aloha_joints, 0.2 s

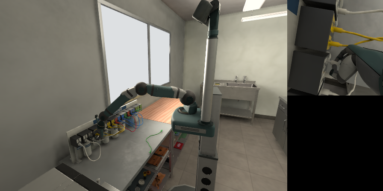R joints -21 71 60 27 150, 755 276 169, 63 56 -54, -24 -52 -82, 0, tips 17 36 105, 18 58 107, 6 45 63. Torso joints 794. Base. Camera -5 1002 768, 37 -90 -25, -93 -37 -4
[-0.372, 1.231, 1.049, 0.471, 2.625, 0.00, 0.017, 0.036, 0.105, 0.018, 0.058, 0.107, 0.006, 0.045, 0.063, 0.794, 0.000, 0.000, 0.000]

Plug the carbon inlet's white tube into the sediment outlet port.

[-0.372, 1.239, 1.034, 0.474, 2.614, 0.00, 0.021, 0.056, 0.092, 0.023, 0.039, 0.095, 0.006, 0.045, 0.063, 0.794, 0.000, 0.000, -0.001]
